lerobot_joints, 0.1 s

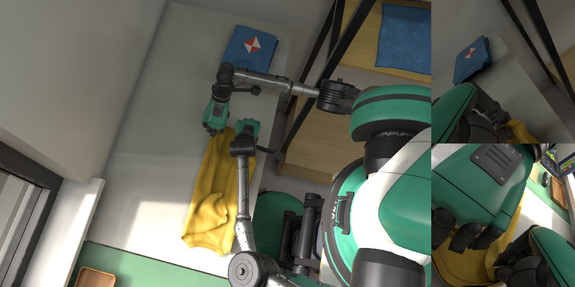R joints 12 31 -6 85 68 -91 -84, 408 -268 78, 1 -1 -100, 3 100 -1, 0, tips 14 46 123, 21 53 126, 2 52 125, -13 47 122, -28 49 110. L joints 49 -6 -87 71 60 -47 -18, 301 -258 77, 0 -2 -100, 1 100 -2, 0, tips 15 -41 123, 22 -51 126, 6 -50 125, -13 -47 121, -28 -49 109. Torso joints 447. Base. Camera 319 168 1199, 8 -32 -94, -97 -24 0
{"right_j1.pos": 11.7, "right_j2.pos": 30.9, "right_j3.pos": -5.6, "right_j4.pos": 85.3, "right_j5.pos": 67.8, "right_j6.pos": -91.3, "right_j7.pos": -84.3, "right_grip.pos": 0, "right_thumb_x.pos": 14.5, "right_thumb_y.pos": 46.0, "right_thumb_z.pos": 123.1, "right_index_x.pos": 21.4, "right_index_y.pos": 53.2, "right_index_z.pos": 126.2, "right_middle_x.pos": 1.7, "right_middle_y.pos": 52.4, "right_middle_z.pos": 124.5, "right_ring_x.pos": -12.8, "right_ring_y.pos": 46.7, "right_ring_z.pos": 122.0, "right_little_x.pos": -28.1, "right_little_y.pos": 49.4, "right_little_z.pos": 109.5, "left_j1.pos": 49.1, "left_j2.pos": -5.7, "left_j3.pos": -86.9, "left_j4.pos": 71.0, "left_j5.pos": 60.1, "left_j6.pos": -46.5, "left_j7.pos": -17.7, "left_grip.pos": 0, "left_thumb_x.pos": 14.8, "left_thumb_y.pos": -40.7, "left_thumb_z.pos": 123.4, "left_index_x.pos": 22.0, "left_index_y.pos": -51.2, "left_index_z.pos": 126.0, "left_middle_x.pos": 5.6, "left_middle_y.pos": -50.4, "left_middle_z.pos": 125.2, "left_ring_x.pos": -12.5, "left_ring_y.pos": -46.9, "left_ring_z.pos": 121.4, "left_little_x.pos": -27.8, "left_little_y.pos": -49.0, "left_little_z.pos": 109.1, "t1.pos": 447.4, "forward.pos": 0.0, "left.pos": 0.0, "turn_left.pos": 0.0}

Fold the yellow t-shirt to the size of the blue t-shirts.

{"right_j1.pos": 12.2, "right_j2.pos": 30.7, "right_j3.pos": -5.9, "right_j4.pos": 88.7, "right_j5.pos": 67.8, "right_j6.pos": -92.7, "right_j7.pos": -80.7, "right_grip.pos": 0, "right_thumb_x.pos": 21.7, "right_thumb_y.pos": 86.4, "right_thumb_z.pos": 95.6, "right_index_x.pos": 18.5, "right_index_y.pos": 25.2, "right_index_z.pos": 111.3, "right_middle_x.pos": 4.7, "right_middle_y.pos": 40.6, "right_middle_z.pos": 118.3, "right_ring_x.pos": -12.8, "right_ring_y.pos": 47.5, "right_ring_z.pos": 122.0, "right_little_x.pos": -28.0, "right_little_y.pos": 49.4, "right_little_z.pos": 109.5, "left_j1.pos": 50.1, "left_j2.pos": -2.3, "left_j3.pos": -86.0, "left_j4.pos": 77.2, "left_j5.pos": 59.4, "left_j6.pos": -48.4, "left_j7.pos": -15.3, "left_grip.pos": 0, "left_thumb_x.pos": 22.1, "left_thumb_y.pos": -82.4, "left_thumb_z.pos": 96.4, "left_index_x.pos": 18.1, "left_index_y.pos": -22.8, "left_index_z.pos": 110.8, "left_middle_x.pos": 4.9, "left_middle_y.pos": -37.7, "left_middle_z.pos": 118.2, "left_ring_x.pos": -12.5, "left_ring_y.pos": -47.7, "left_ring_z.pos": 121.9, "left_little_x.pos": -27.7, "left_little_y.pos": -48.9, "left_little_z.pos": 109.1, "t1.pos": 447.4, "forward.pos": 0.1, "left.pos": 0.1, "turn_left.pos": 0.0}
